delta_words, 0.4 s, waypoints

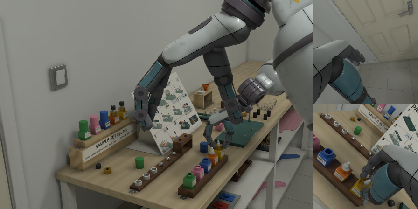R 234 651 1448, 0 100 -1, -96 0 29, 21, tips 19 39 153, 34 81 154, 9 80 154. L 50 215 595, 0 100 0, 100 0 -3, 119, tips 21 14 152, 30 -130 154, 6 -130 154. Base. Camera 733, -1 31 95, 100 3 0

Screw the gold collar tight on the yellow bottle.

R right 0 cw 27 close 15t506521494i498489497m500489496 L right 0 B500500500
